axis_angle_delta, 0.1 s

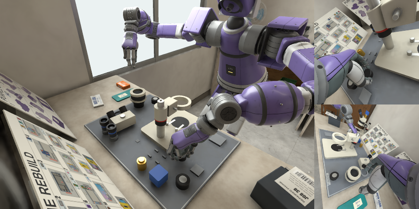R 447 -310 218, 0 -1 -100, 76 65 -1, 54, tips 15 13 125, 23 82 125, 6 81 125, -10 40 66. L 600 131 45, 0 0 -100, -79 61 0, 24, tips 15 -27 124, 24 -66 125, 6 -66 125, -10 -41 57. Base. Camera 932 361 514, -58 -60 -55, -72 69 -1

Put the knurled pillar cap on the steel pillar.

right position: 0.0 0.0 0.0; rotation: 0.69 0.17 0.70 0.1; gripper: 5.4; thumb: 0.0 0.0 0.0; index: 0.0 0.1 0.0; middle: 0.0 0.0 0.1; ring: 0.0 0.0 -0.1
left position: 0.0 -0.1 4.6; gripper: 1.0; thumb: 0.2 -1.6 -0.4; index: -0.1 0.8 -0.2; middle: 0.0 0.8 -0.3; ring: 0.0 0.0 0.0
base: 0.0 0.0 0.0
